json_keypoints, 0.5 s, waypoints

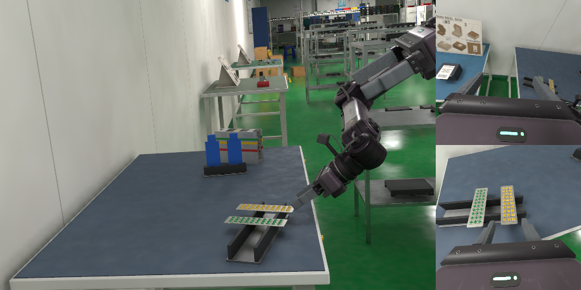R 500 -76 69, 74 -30 -60, -37 -93 0, 58. L 452 320 400, 85 -18 -49, -17 -98 6, 110. Base. Camera 693 1102 502, 0 -97 -23, -100 2 -8
{"right": {"points": [411.4, -40.3, 141.2, 514.9, -39.7, 69.0, 486.0, -112.2, 69.2]}, "left": {"points": [349.2, 341.4, 458.5, 440.4, 255.6, 404.2, 463.1, 383.4, 396.0]}, "base": [0.0, 0.0, 0.000]}

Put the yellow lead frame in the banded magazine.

{"right": {"points": [426.2, -48.4, 123.6, 529.5, -48.4, 51.2, 500.2, -120.7, 51.3]}, "left": {"points": [349.4, 340.3, 458.7, 440.5, 254.5, 404.3, 463.3, 382.3, 396.4]}}
